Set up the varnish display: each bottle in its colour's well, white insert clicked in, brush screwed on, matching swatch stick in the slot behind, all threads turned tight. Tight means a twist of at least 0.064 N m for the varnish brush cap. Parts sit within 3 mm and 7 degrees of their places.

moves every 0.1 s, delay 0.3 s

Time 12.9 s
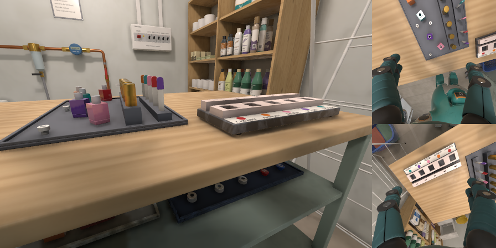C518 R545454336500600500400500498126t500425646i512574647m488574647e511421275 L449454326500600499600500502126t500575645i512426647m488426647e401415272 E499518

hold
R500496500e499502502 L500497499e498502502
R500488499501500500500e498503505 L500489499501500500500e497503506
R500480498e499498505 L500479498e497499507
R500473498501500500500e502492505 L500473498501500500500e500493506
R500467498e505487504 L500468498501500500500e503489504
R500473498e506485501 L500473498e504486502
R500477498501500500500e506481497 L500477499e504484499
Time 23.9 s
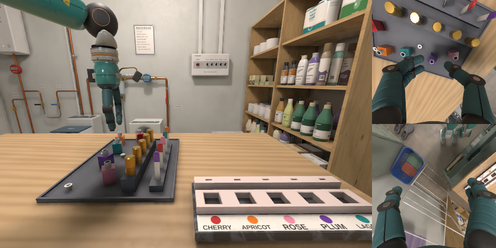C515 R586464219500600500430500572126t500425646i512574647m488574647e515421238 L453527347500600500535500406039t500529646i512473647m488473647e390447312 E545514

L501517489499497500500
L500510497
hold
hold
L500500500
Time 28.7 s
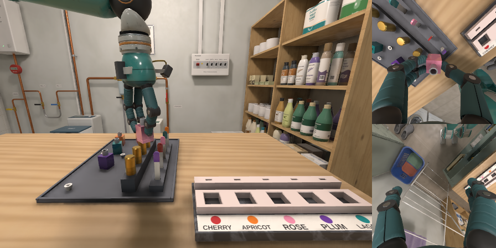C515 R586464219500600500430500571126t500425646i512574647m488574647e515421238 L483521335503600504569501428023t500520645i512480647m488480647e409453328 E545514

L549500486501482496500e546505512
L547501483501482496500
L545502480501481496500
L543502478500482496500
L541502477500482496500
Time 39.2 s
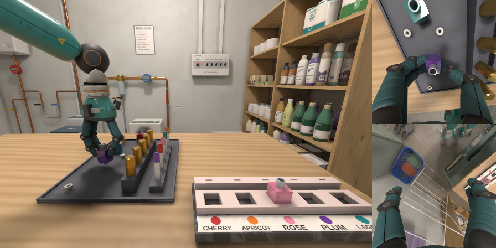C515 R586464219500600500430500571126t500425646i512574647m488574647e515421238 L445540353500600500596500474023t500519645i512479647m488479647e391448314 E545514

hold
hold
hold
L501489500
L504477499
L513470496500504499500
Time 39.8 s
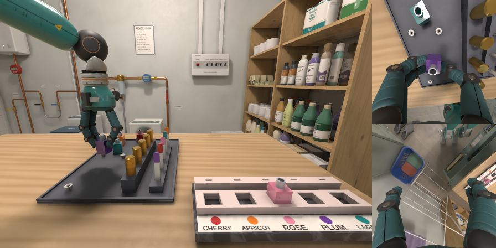C515 R586464219500600500430500571126t500425646i512574647m488574647e515421238 L445537353500600500596500474023t500519645i512479647m488479647e390447312 E545514

L523471492500508499500
L536480488501512499500
L546490485501515499500
L551496483502516499500
L552498483502516499500
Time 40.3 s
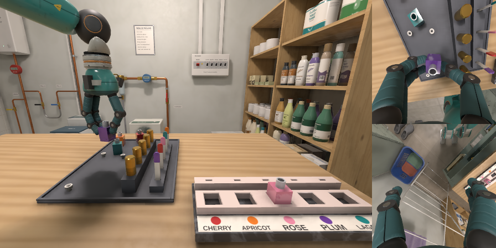C515 R586464219500600500430500572126t500425646i512574647m488574647e515421238 L454524350501600501593499463023t500519645i512479647m488479647e391447313 E545514

L552499482502517498500e530511526
L551499483502517498500e535508524
L552498482502517499500
L551502481502517500500
L551498482503517498500
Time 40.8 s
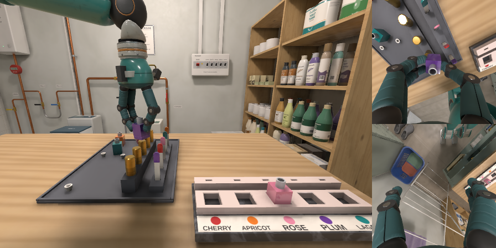C515 R586463219500600500430500571126t500425646i512574647m488574647e515421238 L481522341504600504577500437023t500519645i512479647m488479647e406453326 E545514

L550500482502517499500
L550501481502517499500
L551501481503517499500e550507510
L550501481503516499500e551505506
L550502480503516499500e552506502
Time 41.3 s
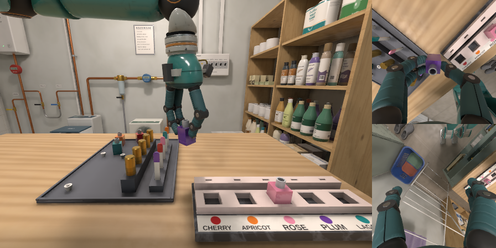C515 R586464219500600500430500572126t500425646i512574647m488574647e515421238 L506522331506600506556502417023t500519645i512479647m488479647e430459336 E545514

L550502480504517499500
L550502480504517500500
L550504480503517500500
L548505480503517500500
L540511483503514500500
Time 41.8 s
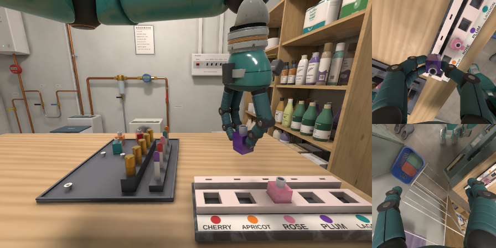C515 R586463219500600500430500571126t500425646i512574647m488574647e515421238 L535523320509599510525508404023t500519645i512479647m488479647e458462337 E545514

L532517487503511500500
L520522492502507499500
L510523496501504499500
L504521499
L502517499
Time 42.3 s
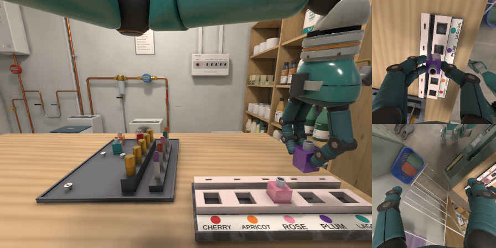C515 R586463219500600500430500572126t500425646i512574647m488574647e515421238 L554529312511599512503512401023t500519645i512479647m488479647e478468331 E545514

L500510499t500488496i500511496m500511496
hold
hold
hold
L500503501
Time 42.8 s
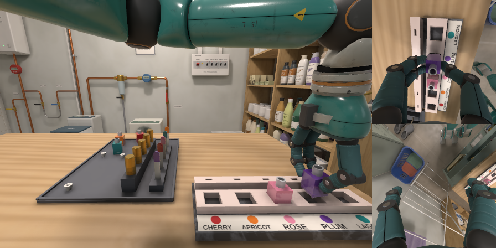C515 R586463219500600500430500571126t500425646i512574647m488574647e515421238 L556537311512598513501513401023t500519645i512479646m488480647e479472330 E545514

L500505502501501501500
L500506501
L500505500
L498504499
L498502498
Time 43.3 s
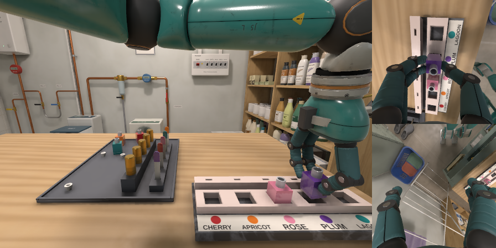C515 R586463219500600500430500571126t500425646i512574647m488574647e515421238 L556539312512598513500513401023t500520646i512480646m488480646e480472330 E545514

L498501498
L498502498499500501500
L500504500496500503500
L501505501494500506500
L502506502494499507500
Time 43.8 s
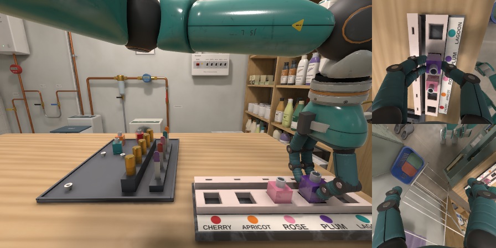C515 R586463219500600500430500571126t500425646i512574647m488574647e515421238 L555540311511598513500513401023t500520646i512480646m488480646e479473330 E545514

L502506503495500506500
L502505502496500505500
L501503502497500503500
L500502501498500501500
hold
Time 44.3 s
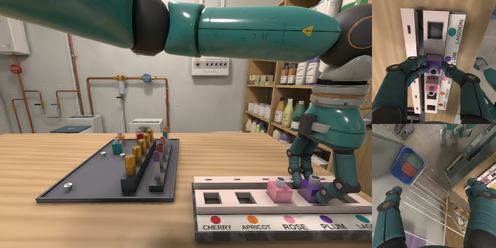C515 R586464219500600500430500571126t500425646i512574647m488574647e515421238 L556543312502600504499504400023t500520646i512480646m488480646e483475328 E545514

hold
Lt500494498i500505499m500505499
Lt500499500i500501500m500501500
Lt500502500i500498500m500498500
Lt500503500i500497500m500497500
Lt500504500i500496500m500496500
Lt500506500i500495500m500495500
Li500497500m500497500
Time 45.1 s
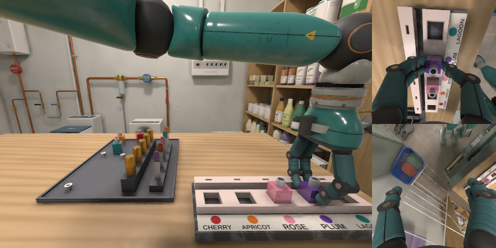C515 R586464219500600500430500571126t500425646i512574647m488574647e515421238 L556544312500600502499502400027t500522646i512478646m488478646e484476328 E545514

hold
hold
hold
hold
hold
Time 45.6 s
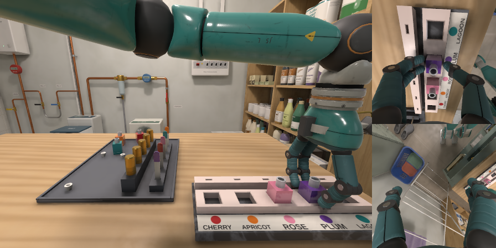C515 R586463219500600500430500571126t500425646i512574647m488574647e515421238 L556544312500600502499502400037t500528646i512474646m488474647e484476328 E545514

L500489500
L499477501t500501500i500499500m500499500
L493468504500499500500
L485467508
L475471514500498500500m500499500
L465480520499497501500
L458490524499497501500
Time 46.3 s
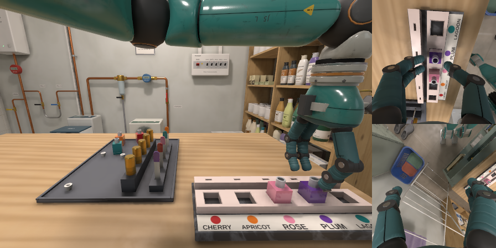C515 R586463219500600500430500571126t500425646i512574647m488574647e515421238 L553532314500600502500502400038t500529646i512473646m488473647e480469330 E545514

L454497526500497500500e452492513
L453500526500497500500
L453500526499497500500
L453501526499497501500
L452500527500497501500
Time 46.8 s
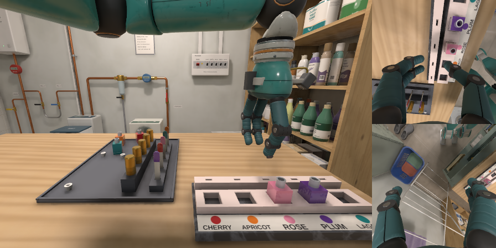C515 R586463219500600500430500571126t500425646i512574647m488574647e515421238 L531526326500600502505502400039t500529646i512473646m488473647e457464337 E545514

L453500526500497500500
L452500526500496500500
L452500526500496500500
L453500526499497501500
L453500527499497501500
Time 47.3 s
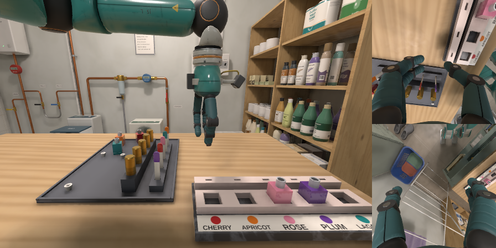C515 R586464219500600500430500571126t500425646i512574647m488574647e515421238 L503526342500600501512501401039t500529646i512473646m488473647e431462337 E545514

L453500527500497500500
L452500526500497500500
L452499526500496500500
L453499526500496501500
L453500527500497501500
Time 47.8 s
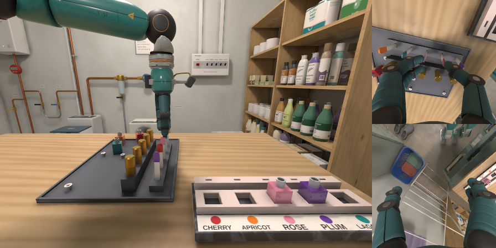C515 R586464219500600500430500571126t500425646i512574647m488574647e515421238 L481526355501600500517500402039t500529646i512473646m488473647e411458330 E545514

L452500526500497500500
L452501526500497500500
L456504524500497500500
L462509522500497501500
L472516516
